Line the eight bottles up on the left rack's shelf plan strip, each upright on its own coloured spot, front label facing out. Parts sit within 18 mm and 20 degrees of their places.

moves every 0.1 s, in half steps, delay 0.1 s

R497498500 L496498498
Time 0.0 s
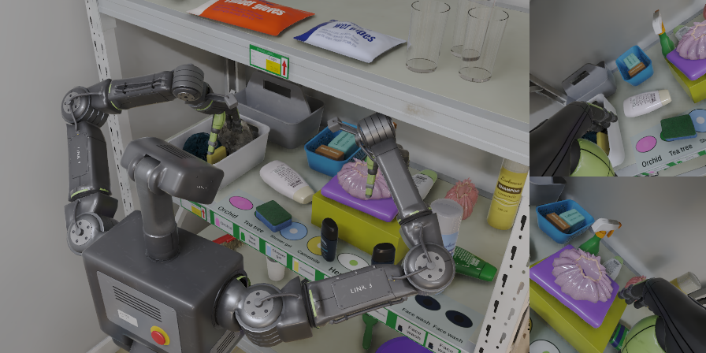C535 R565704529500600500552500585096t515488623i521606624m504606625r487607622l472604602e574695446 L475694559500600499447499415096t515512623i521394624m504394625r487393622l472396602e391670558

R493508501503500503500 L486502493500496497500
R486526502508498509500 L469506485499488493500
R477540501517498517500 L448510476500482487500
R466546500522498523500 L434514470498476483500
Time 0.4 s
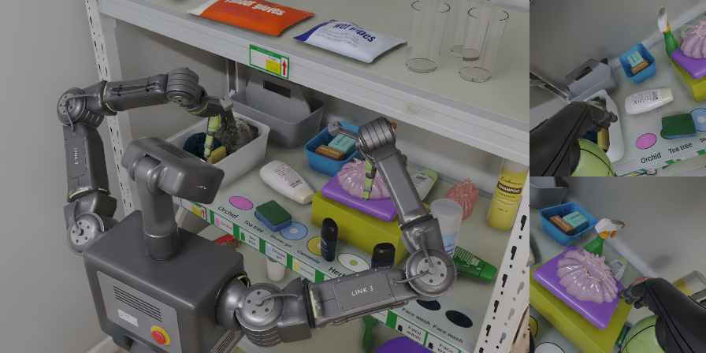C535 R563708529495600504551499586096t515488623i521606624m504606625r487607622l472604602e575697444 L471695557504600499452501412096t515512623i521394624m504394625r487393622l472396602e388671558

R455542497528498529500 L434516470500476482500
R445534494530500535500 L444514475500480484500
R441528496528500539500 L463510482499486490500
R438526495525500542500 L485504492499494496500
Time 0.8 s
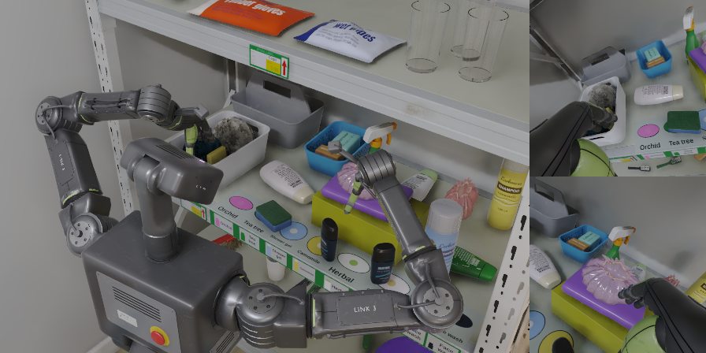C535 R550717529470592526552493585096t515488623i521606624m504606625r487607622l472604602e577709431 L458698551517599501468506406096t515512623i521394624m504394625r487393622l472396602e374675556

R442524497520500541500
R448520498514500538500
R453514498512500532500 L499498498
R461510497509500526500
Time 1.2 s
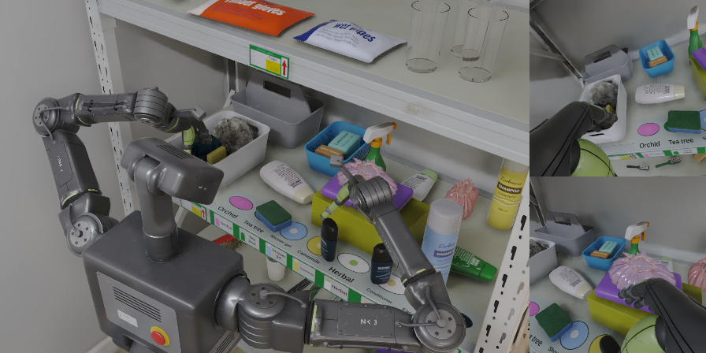C535 R538721529446576536553498585096t515488623i521606624m504606625r487607622l472604602e576714424 L459699551517599500468506405096t515512623i521394624m504394625r487393622l472396602e374676556

R473506497506498516500
hold
R496498498500500503500
hold
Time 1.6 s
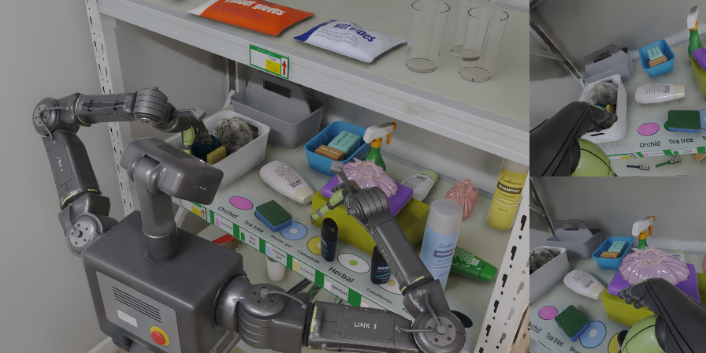C535 R535722529440571537553500585096t515488623i521606624m504606625r487607622l472604602e576715422 L458698551517599500468506405096t515512623i521394624m504394625r487393622l472396602e374676556

R499498498500500500500
hold
hold
L495496497
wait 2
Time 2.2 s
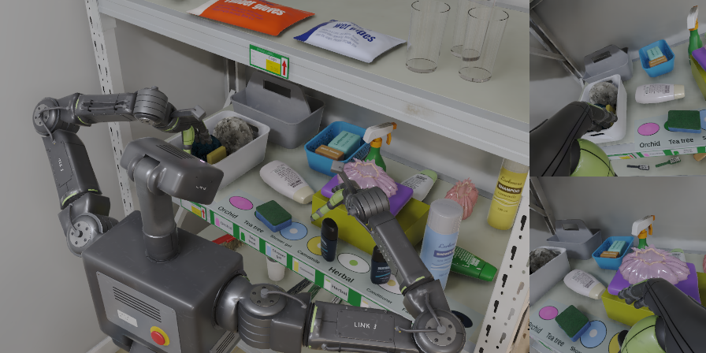C535 R535722529440571537553500585096t515488623i521606624m504606625r487607622l472604602e576715422 L458698551517599500468506405096t515512623i521394624m504394625r487393622l472396602e374676556

hold
R499496498 L499496498
R499486498e499484498 L499486498e497484497
R497470500e499466498 L497470497e497468497
R497454500e500456500 L497456497e499456498
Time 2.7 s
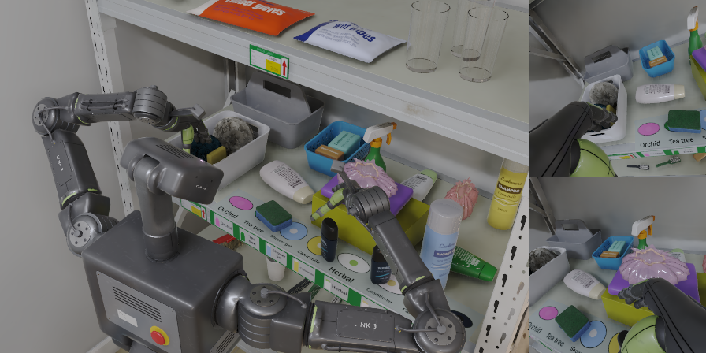C535 R535721529440571537553500585096t515488623i521606624m504606625r487607622l472604602e576714422 L458697551517599500468506405096t515512623i521394624m504394625r487393622l472396602e374674556

R499448498e500454500 L497450500e500454500
R499452498e500456500 L497452500e500454500
R497464497e500460497 L497462497e498460501
R496480498e500476497 L497480497e500478500
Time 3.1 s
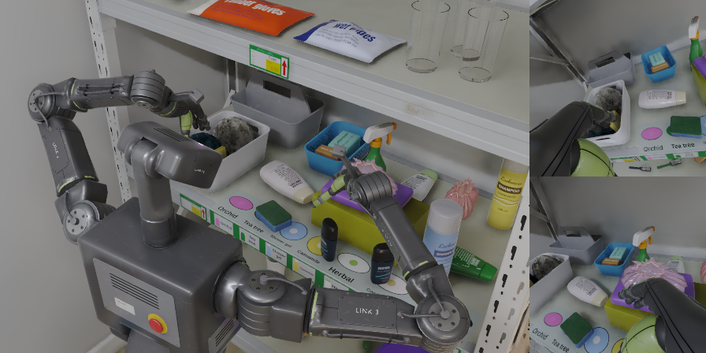C535 R535710529440571537553500585096t515488623i521606624m504606625r487607622l472604602e576704422 L458687551517599500468506405096t515512623i521394624m504394625r487393622l472396602e374665555

hold
hold
hold
hold
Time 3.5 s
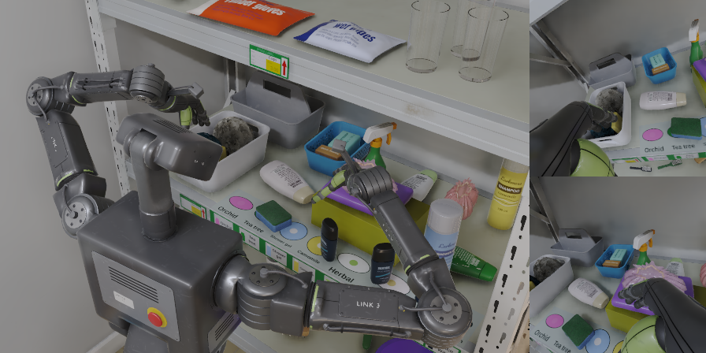C535 R535708529440571537553500585096t515488623i521606624m504606625r487607622l472604602e576701422 L458685551517599500468506405096t515512623i521394624m504394625r487393622l472396602e373662555

hold
B500502494
B501507482
B502513465
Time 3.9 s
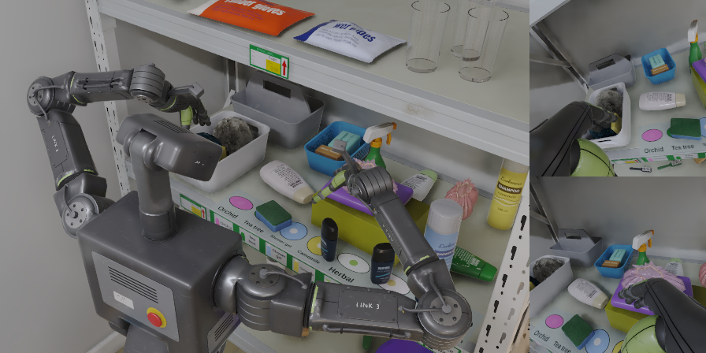C535 R536708528441570539555500584096t515488623i521606624m504606625r487607622l472604602e574701420 L460685551517599500466506406096t515512623i521394624m504394625r487393622l472396602e375662558

B503518450
B504522439
B505524433
B505525430
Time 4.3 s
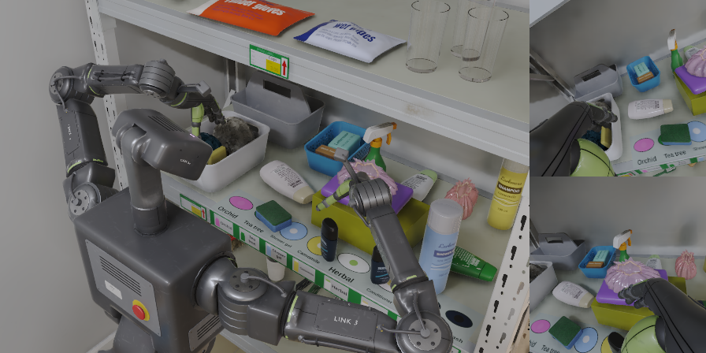C535 R540708518448571548568500573096t515488623i521606624m504606625r487607622l472604602e559701405 L468685554517599497450506413096t515512623i521394624m504394625r487393622l472396602e386662575

B504524432
B504522439
B503518449
B502513463
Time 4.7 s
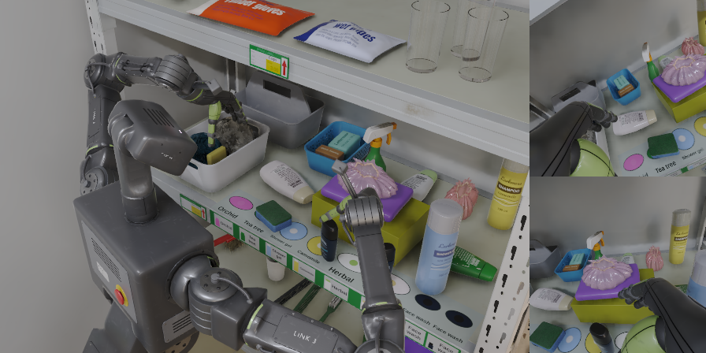C535 R542708506458571557580500559096t515488623i521606624m504606625r487607622l472604602e541701391 L479685555516599494435506424096t515512623i521394624m504394625r487393622l472396602e402662590

B501508479
hold
hold
hold
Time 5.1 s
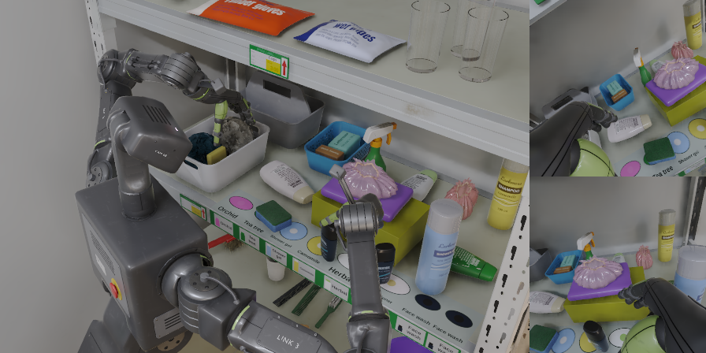C535 R543708504460571558583500556096t515488623i521606624m504606625r487607622l472604602e537701389 L481685555516599493433506426096t515512623i521394624m504394625r487393622l472396602e406662593

hold
hold
hold
R485504504498498510500
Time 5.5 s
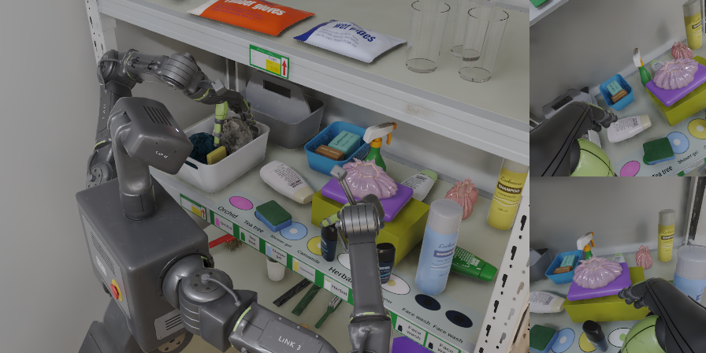C535 R543708504460571558583500556096t515488623i521606624m504606625r487607622l472604602e537701389 L481685555516599494433506426096t515512623i521394624m504394625r487393622l472396602e406662593

R471512504497494521500t500505501i500495501m500494500r500494500l500496502
R459518507496492531500t500512501i500488501m500488500r500488500l500491505
R450520507495492538500t500512501i500486501m500488500r500488500
R441520507492490545500t500512500i500489500m500488500r500488500l501494503
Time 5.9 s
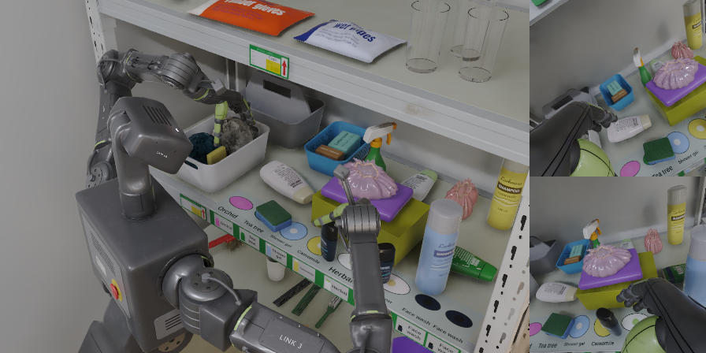C535 R536711505446564555579516560085t515497624i521596626m504597625r488597622l472598606e537702390 L481685555516599493433506426096t515512623i521394624m504394625r487393622l472396602e406662593

R437516506492488549500t500512500i500489500m500488500r500488500l501491503
R437512506492488549500t500512500i500489500m500488500r500488500l500490502
R437510506490488548500t500512500i500489500m500488500r500488500l500488501
R438506504489488550500t500511500i500488500m500488500r500488500l500488500
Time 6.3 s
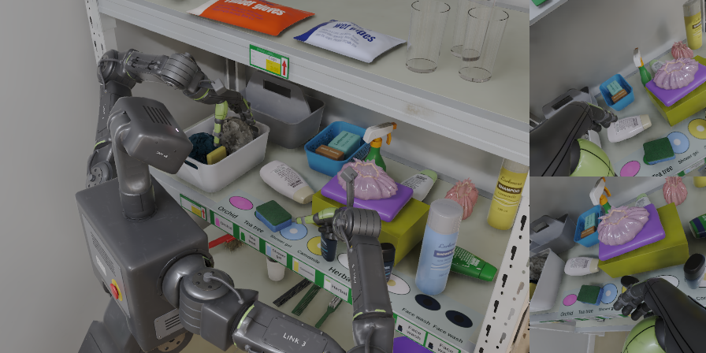C535 R522714506422543546563545563055t515511624i521581626m504582625r488582622l472586609e539705393 L481685555516599493433506426096t515512623i521394624m504394625r487393622l472396602e406662593

R439502502489488550500t500510500i500490500m500489500r500489500l500488500
R443498499490488548500t500508500m500495500r500495500l500495500
R445496500488488548500t500502500m500497500r500497500l500496500e508512520
R447492499488488549500t500499500i500498500m500499500
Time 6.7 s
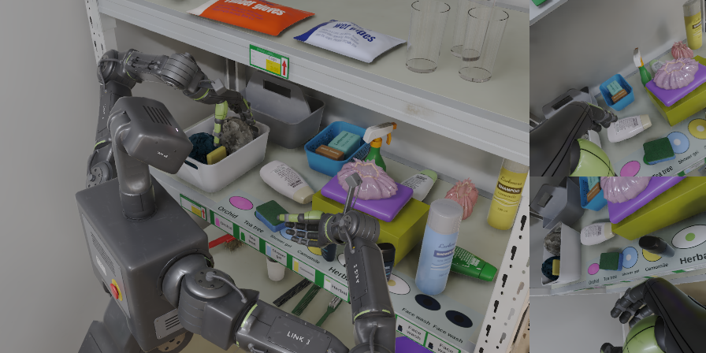C535 R508713506407511535531572562032t515523625i521570626m504571625r488571622l472574609e542709398 L481685555516599493433506426096t515512623i521394624m504394625r487393622l472396602e406662593

R450488498488488549500t501508498i500495499m500496499
R454484498488488549500t500501500i500499500m500499500
R458482500486486549500t500501500i500501500
R462480500486486549500
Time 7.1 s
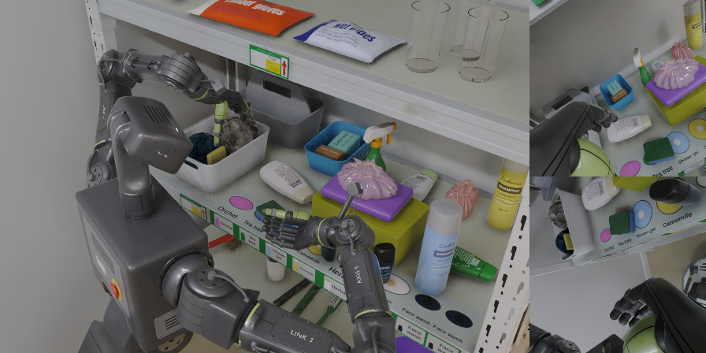C535 R498709505406479526497583555028t515525624i521568625m504569625r488570622l472572609e543714402 L481685555516599493433506426096t515512623i521394624m504394625r487393622l472396602e406662593

R464478501487488547500
R469478501487488547500e504520515
R473476501484488548500
R478476500484488548500
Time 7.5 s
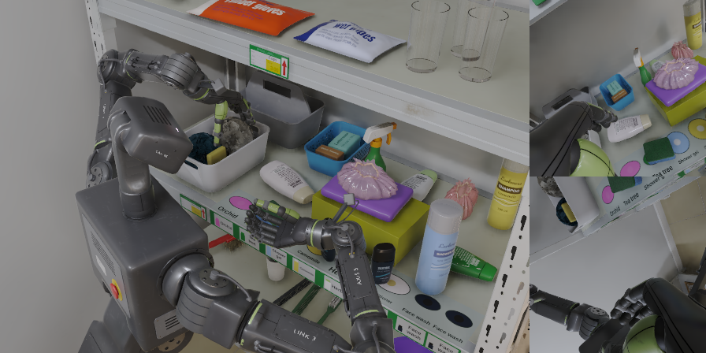C535 R492703505417449522462581544029t515525624i521569625m504569625r488570622l472572609e544718406 L481685555516599493433506426096t515512623i521394624m504394625r487393622l472396602e406662593

R481476502484488548500
R487476505484486548500
R490476506482486547500
R492476507482486547500
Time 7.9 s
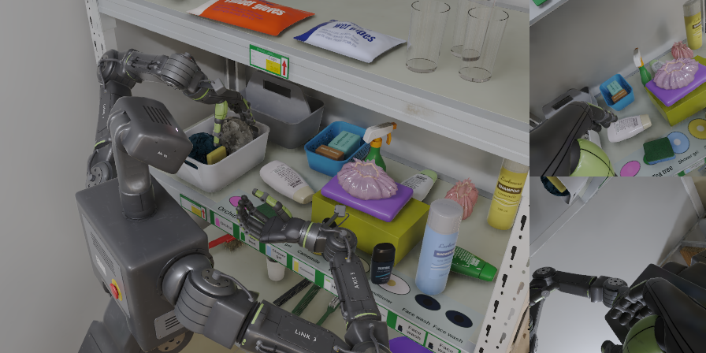C535 R490697506437426523432567529029t515525624i521569625m504569625r488570622l472572609e544725411 L481685555516599493433506426096t515512623i521394624m504394625r487393622l472396602e406662593

R494476508482488547500
R499480511482486547500e496528518
R504482511480486546500
R507484514480486546500
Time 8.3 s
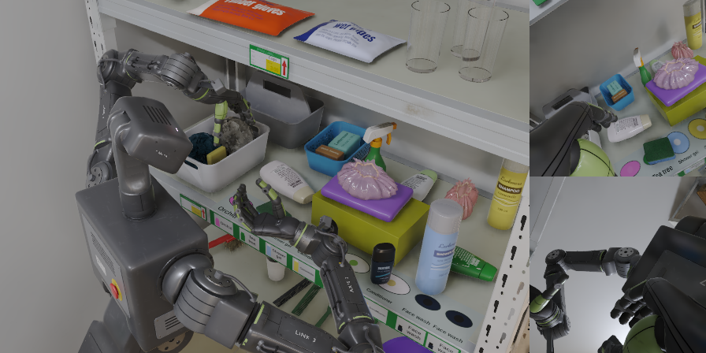C535 R491692509463412530410542512029t515525624i521569625m504569625r488570622l472572609e543731415 L481685555516599493433506426096t515512623i521394624m504394625r487393622l472396602e406662593

R508486515480486546500
R513490519480486546500
R513492519480484546500
R514496522481484544500e489530519
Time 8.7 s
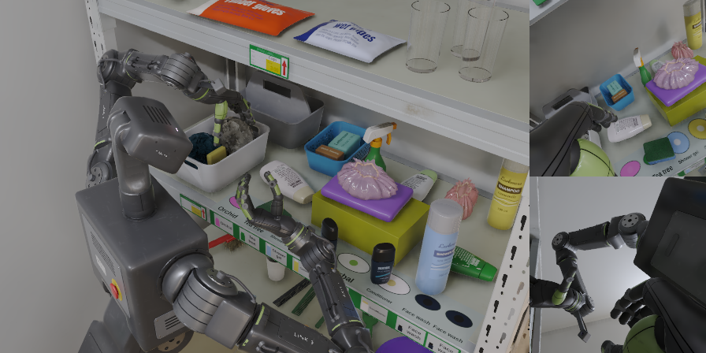C535 R495690514490409541401510497029t515525624i521569625m504569625r488570622l472572609e540739419 L481685555516599493433506426096t515512623i521394624m504394625r487393622l472396602e406662593

R516500523479484543500e488528516
R517504526478484545500e486530515
R518508526478484545500
R518512528478484545500
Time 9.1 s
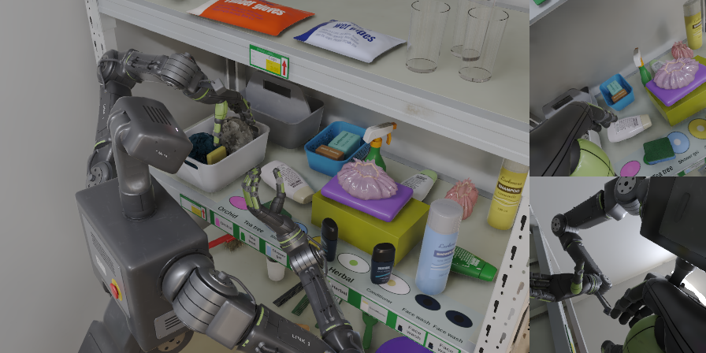C535 R500691520513418556404476486029t515525624i521569625m504569625r488570622l472572609e537745422 L481685555516599493433506426096t515512623i521394624m504394625r487393622l472396602e406662593

R518514528479484543500
R516518532479482543500
R515522534479482543500
R513528533478482545500e481526513
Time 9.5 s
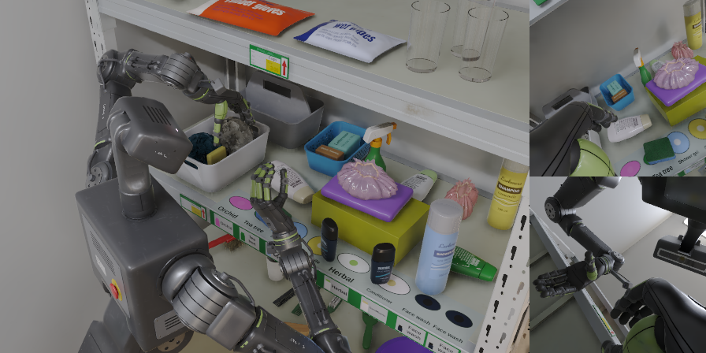C535 R505696528529435570420444481029t515525624i521569625m504569625r488570622l472572609e532753426 L481685555516599493433506426096t515512623i521394624m504394625r487393622l472396602e406662593

R511530532477482544500
R509534533478482542500
R508538535478482542500
R503542535479480543500
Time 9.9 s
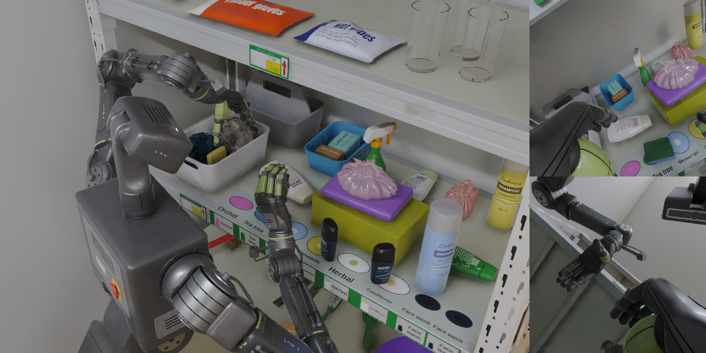C535 R507703535535456583441421482029t515525624i521569625m504569625r488570622l472572609e529756428 L481685555516599493433506426096t515512623i521394624m504394625r487393622l472396602e406662593

R501544536479480543500
R497546534478480542500
R493548534478480542500e477520511
R489550532480478542500e480518510
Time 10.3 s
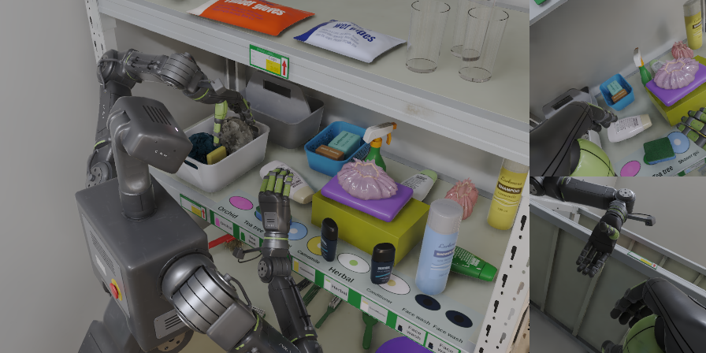C535 R507714544531481593472405490029t515525624i521569625m504569625r488570622l472572609e523763430 L481685555516599493433506426096t515512623i521394624m504394625r487393622l472396602e406662593

R487552532480478542500e475520510
R484554530478478542500e472522509
R479556530478478542500e473518509
R474556527480478542500
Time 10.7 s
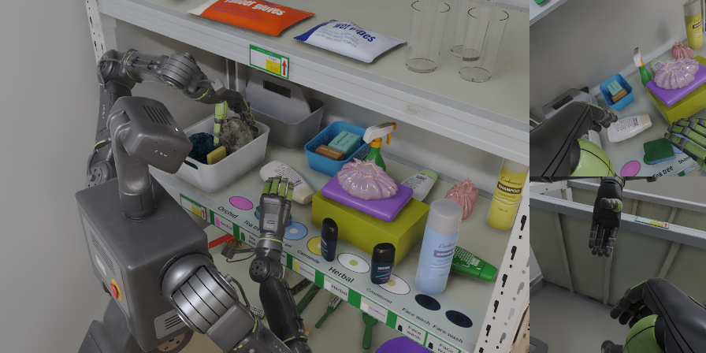C535 R503728553515507599508400506029t515525624i521569625m504569625r488570622l472572609e516768433 L481685555516599493433506426096t515512623i521394624m504394625r487393622l472396602e406662593

R470554526480478542500
R470552521482478538500
R472546518484480534500
R474538512486484529500
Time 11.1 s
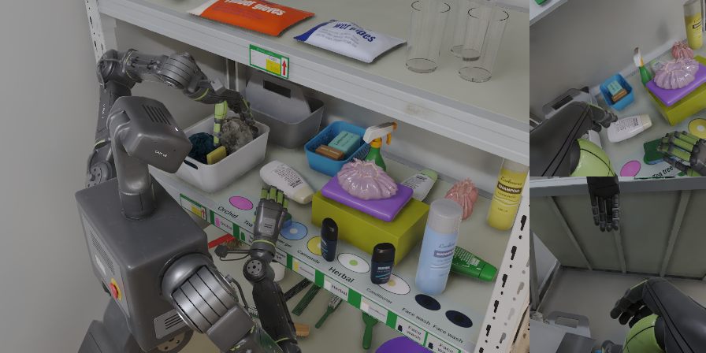C535 R496740558495521598533408522029t515525624i521569625m504569625r488570622l472572609e512771435 L481685555516599493433506426096t515512623i521394624m504394625r487393622l472396602e406662593

R478528509490488522500
R488514503494494513500
hold
hold
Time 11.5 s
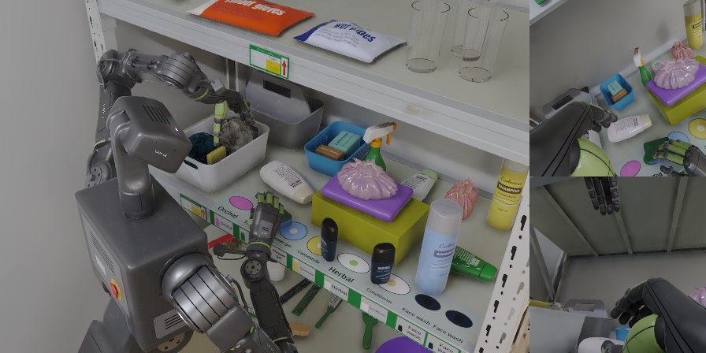C535 R493744560487525596542414529029t515525624i521569625m504569625r488570622l472572609e511771436 L481685555516599493433506426096t515512623i521394624m504394625r487393622l472396602e406662593

hold
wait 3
R500496496
hold
hold
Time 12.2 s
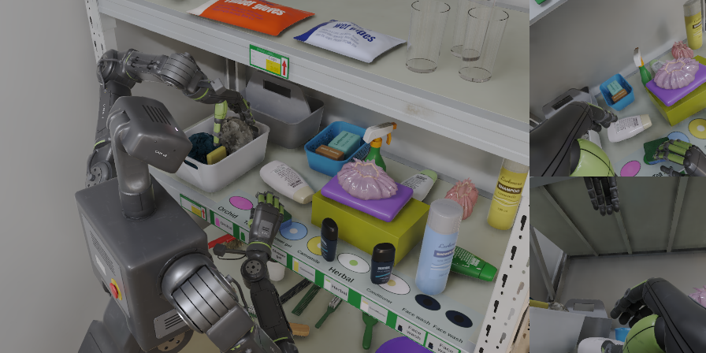C535 R493744559487525596541414529029t515525624i521569625m504569625r488570622l472572609e511771436 L481685555516599493433506426096t515512623i521394624m504394625r487393622l472396602e406662593

hold
R512496508
R523496517
R525498521
R522498519
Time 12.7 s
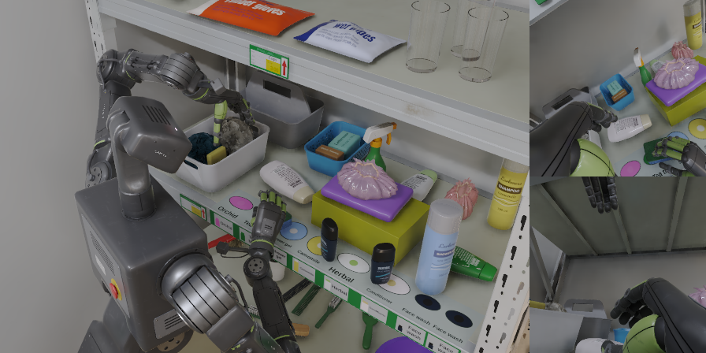C535 R496744562487525596541414529029t515525624i521569625m504569625r488570622l472572609e513770438 L481685555516599493433506426096t515512623i521394624m504394625r487393622l472396602e406662593

R521496517
R521496517
R524498520
R528498525
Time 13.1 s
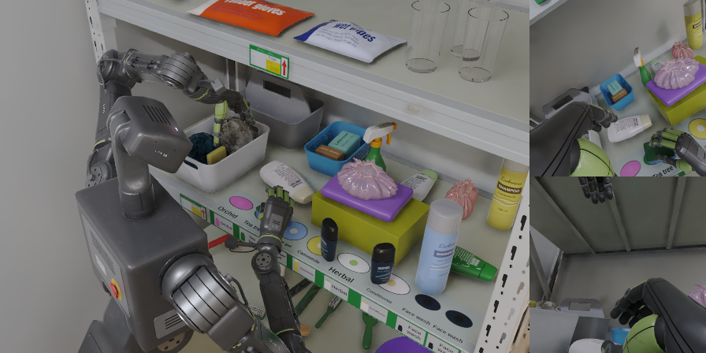C535 R501744567487525596541414529029t515525624i521569625m504569625r488570622l472572609e514769442 L481685555516599493433506426096t515512623i521394624m504394625r487393622l472396602e406662593

R529498527
R527498526
R515496514
hold
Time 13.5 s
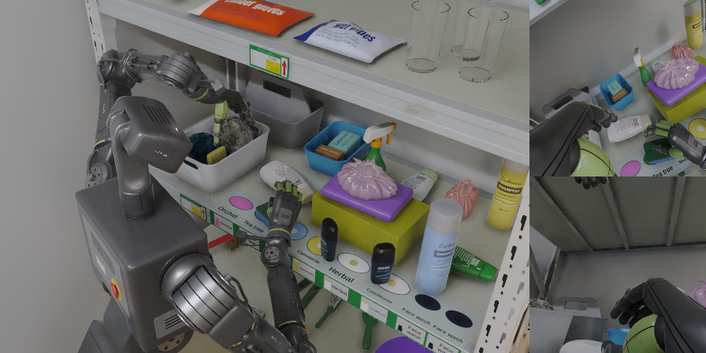C535 R506744572486525596541414529029t515525624i521569625m504569625r488570622l472572609e514768446 L481685555516599493433506426096t515512623i521394624m504394625r487393622l472396602e406662593

R500498496
hold
hold
hold
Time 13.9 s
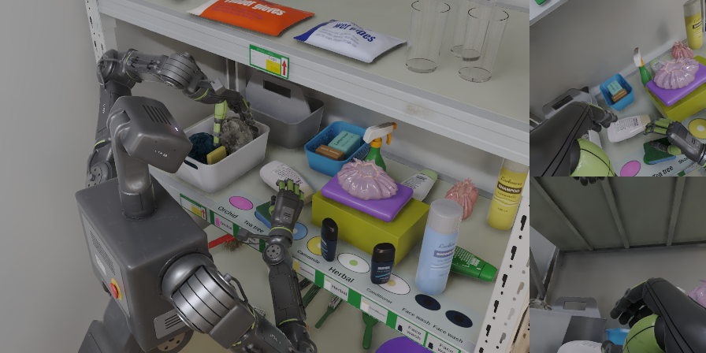C535 R507744573487525596541414529029t515525624i521569625m504569625r488570622l472572609e514768446 L481685555516599493433506426096t515512623i521394624m504394625r487393622l472396602e406662593

R501498498503502499500
R503496499
R502496501
R502496501
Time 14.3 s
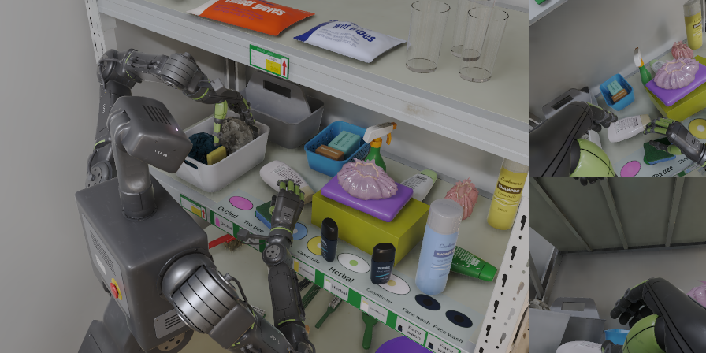C535 R507744573488524596541413527029t515525624i521569625m504569625r488570622l472572609e513769447 L481685555516599493433506426096t515512623i521394624m504394625r487393622l472396602e406662593

hold
hold
hold
R490496493501506494500
R484496488500512487500
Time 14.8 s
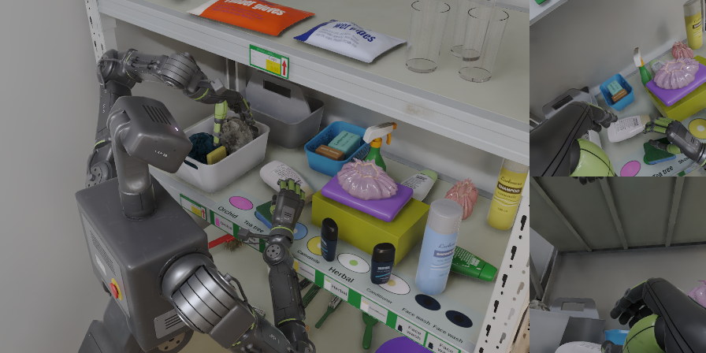C535 R508744573488524596541413527029t515525624i521569625m504569625r488570622l472572609e513769447 L481685555516599493433506426096t515512623i521394624m504394625r487393622l472396602e406662593

R475496483501518480500
R470498479498524477500
R461500475494528475500
R457506473491530473500
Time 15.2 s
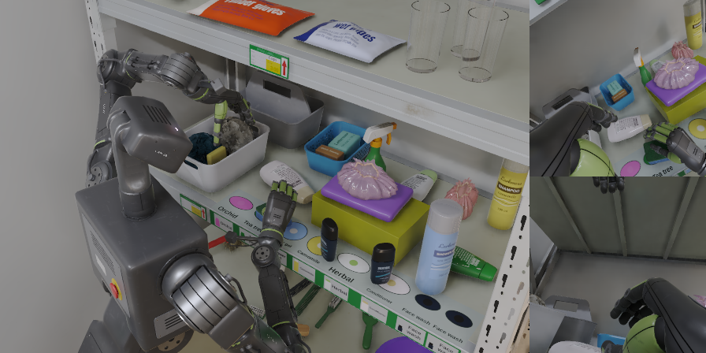C535 R503744570507526596531408523029t515525624i521569625m504569625r488570622l472572609e509771446 L481685555516599493433506426096t515512623i521394624m504394625r487393622l472396602e406662593

R456516470483530474500e471516500
R457526469476530480500
R465536472471528486500
R472542475470524493500
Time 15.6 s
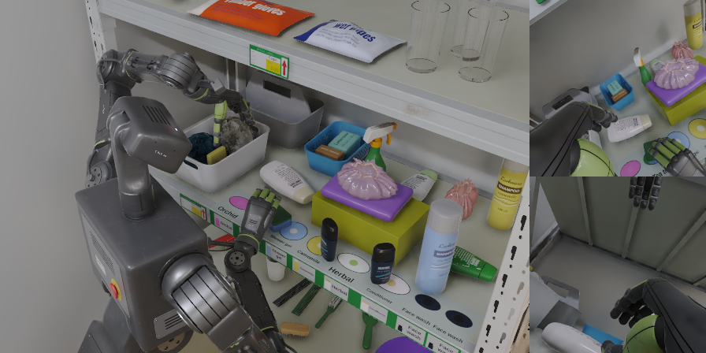C535 R495748564532536588522407530029t515525624i521569625m504569625r488570622l472572609e501775445 L481685555516599493433506426096t515512623i521394624m504394625r487393622l472396602e406662593

R479538479475518497500
R486530482480514499500
R494516490489508499500
R498504495496502500500
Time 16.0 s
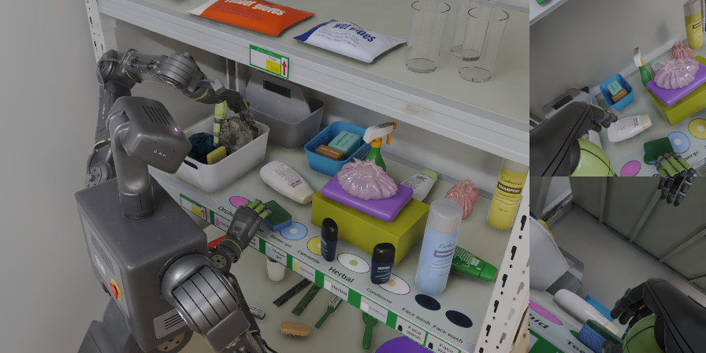C535 R491757560544550575525413543029t515525624i521569625m504569625r488570622l472572609e495777446 L481685555516599493433506426096t515512623i521394624m504394625r487393622l472396602e406662593

hold
hold
R511496510
R522496519501502498500
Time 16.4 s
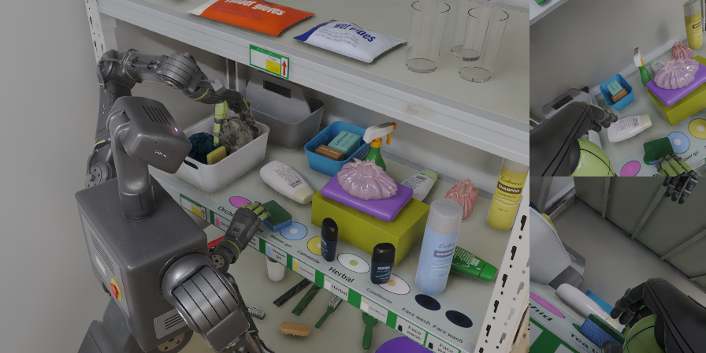C535 R491757560544550575526414544029t515525624i521569625m504569625r488570622l472572609e495777446 L481685555516599493433506426096t515512623i521394624m504394625r487393622l472396602e406662593

R526496524
R524496520
R520496518
R520496518
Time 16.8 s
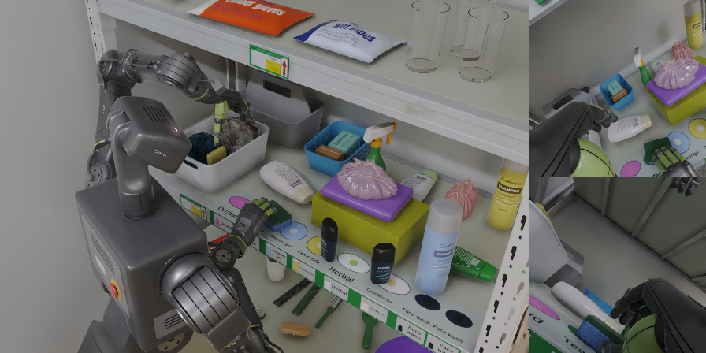C535 R497757565545550574525413543029t515525624i521569625m504569625r488570622l472572609e498776450 L481685555516599493433506426096t515512623i521394624m504394625r487393622l472396602e406662593

R524496520
R528498525
R530496525
R526496524
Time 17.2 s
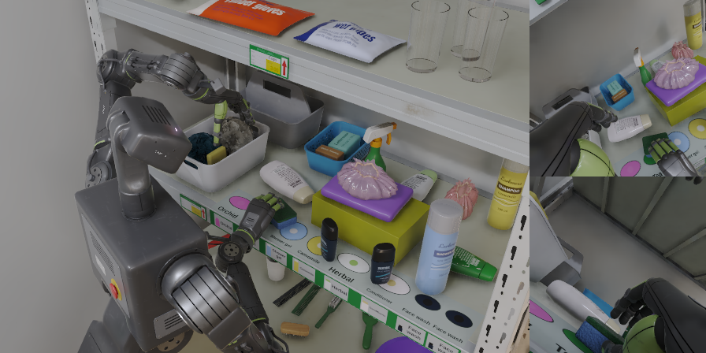C535 R502757571544550574525413543029t515525624i521569625m504569625r488570622l472572609e500774454 L481685555516599493433506426096t515512623i521394624m504394625r487393622l472396602e406662593

R515496514
hold
hold
hold
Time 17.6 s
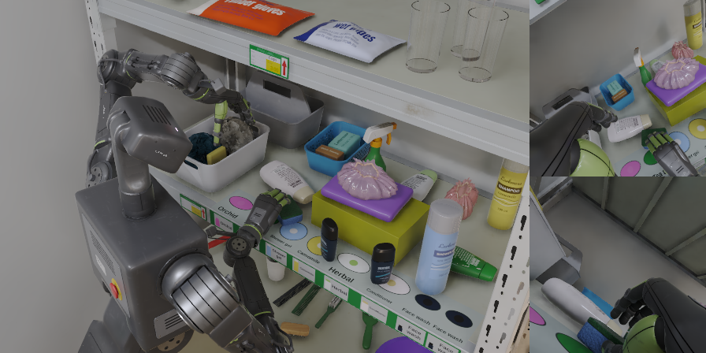C535 R505757574544550574525413543029t515525624i521569625m504569625r488570622l472572609e501773456 L481685555516599493433506426096t515512623i521394624m504394625r487393622l472396602e406662593

hold
R486500482 L518508491497502496500t500496501i500505501m500505500r500505500l500503502
R469498467 L536520486492506494500
R453490453503494499500 L552530478488508492500t500496501i500505501m500505500r500505500l500503502
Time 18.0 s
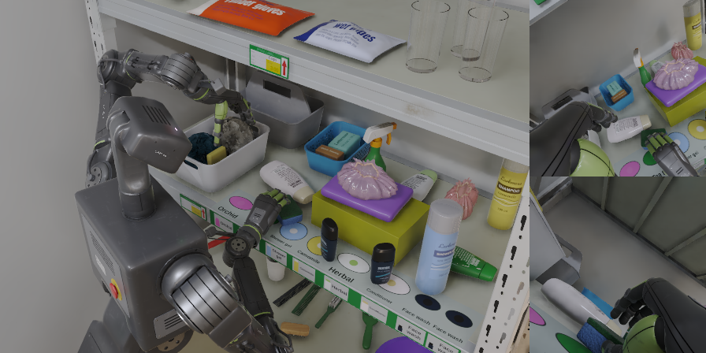C535 R503757571544550574525413543029t515525624i521569625m504569625r488570622l472572609e500774453 L483686554517598492432506427096t515510624i521398625m504397625r488396622l472397603e408663593

R444478449506486496500 L566536474485508489500t500493502i500503501m500501501r500503500l500502501
R447468457511472496500 L577542468482510487500t500482503i500509502m500503501
R453462469512460499500 L583544464477510487500t500494501i500503500m500502500
R461462479511454501500 L587542462477508487500t500484501i500507501m500506500e553522505
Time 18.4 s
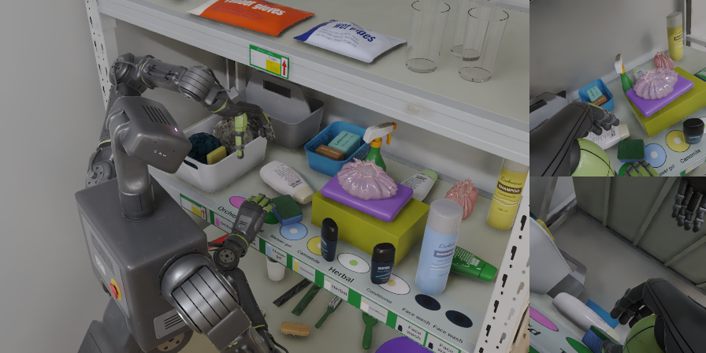C535 R493753563537546581519411542029t515525624i521569625m504569625r488570622l472572609e501775446 L496693549523595480428503431084t515501626i521403626m504400626r488400622l472400605e415666595

R467468485508456502500 L590538459477508487500t501473499i499513501m500509500e560520500
R476474486505464503500 L591532457479506488500t500511498i500495499m500498500e567520494
R481480489503474504500 L593526458482504487500m500495499
R488486492504484502500 L595518459482502487500
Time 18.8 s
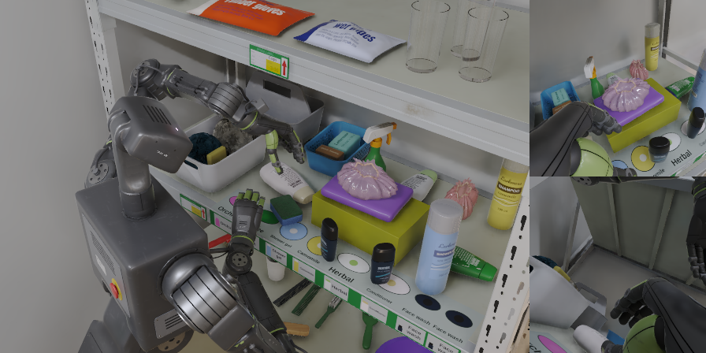C535 R484745560508541591506409540029t515525624i521569625m504569625r488570622l472572609e514769441 L518703539529588462424497435070t515491627i521408627m504404626r488400622l472400605e432672594

R495494496502494501500 L598512462482502487500i500496499
R499498497 L599508463482500487500
L599506463485498486500e572520470
L599504463485498486500e569518466
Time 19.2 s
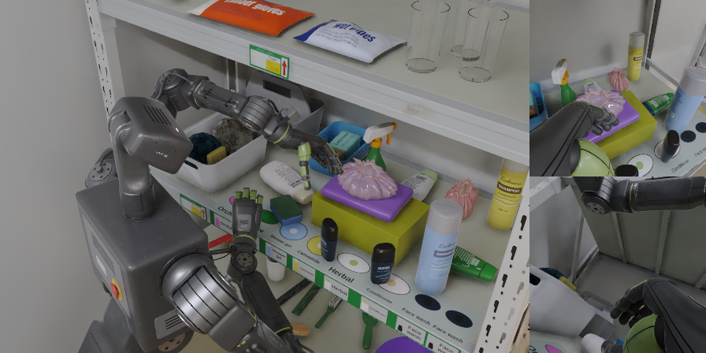C535 R483744560503540592505408540029t515525624i521569625m504569625r488570622l472572609e515769440 L539705531536579450423496437090t515506625i521401625m504401625r488400622l472400605e448677589

L600504466485498486500e568524464
L600502468485496484500e568530459
L600502468486496482500e565532456
L600500468484496482500e563532450
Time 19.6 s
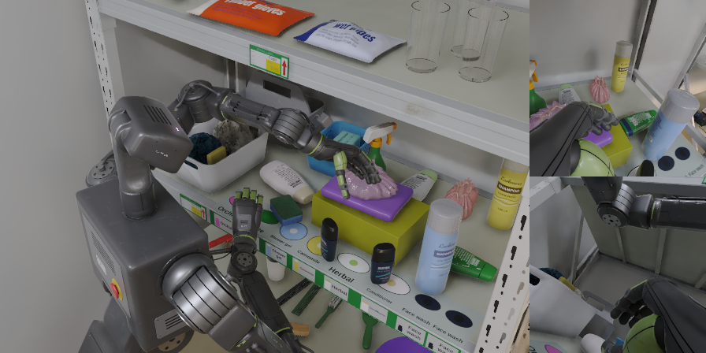C535 R483745559503540592505408540029t515525624i521569625m504569625r488570622l472572609e515769440 L561706523544569443423496436090t515506625i521401625m504401625r488400622l472400605e462682581

L597500469484494482500e561534447
L592502471486494482500e558534443
L582500472488494483500e551534444
L567500481490494484500e538524452
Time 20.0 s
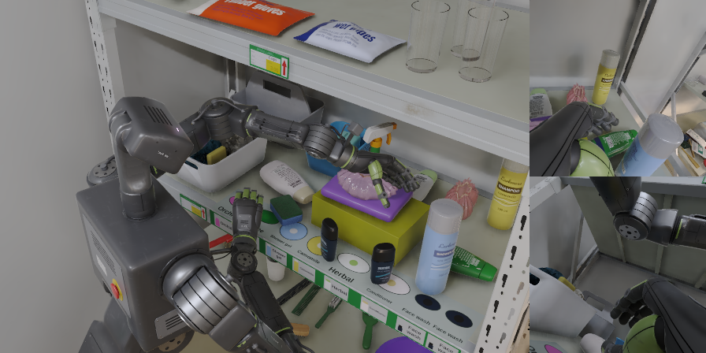C535 R483744559503540592505408540029t515525624i521569625m504569625r488570622l472572609e515768440 L582707517553557437425498434090t515506625i521401625m504401625r488400622l472400605e474689569

L549498486493496488500e527522462
L525496494496496494500e516514476
L507496499e508504488
hold
